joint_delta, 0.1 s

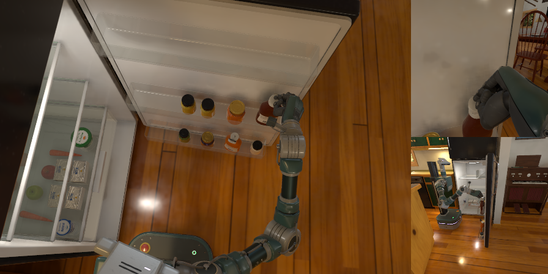R joints 35 46 -1 97 -138 60 -131, 668 -363 758, 59 41 -70, 77 -55 32, 0, tips 21 44 80, 17 48 125, 6 43 74, -10 41 67, -22 38 60. Torso joints 345. Camera 169 -165 1827, 30 3 -95, 9 -100 0

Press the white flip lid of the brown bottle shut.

R481492504495493480494500t501499500i500500500m500500501r500500500l500500500
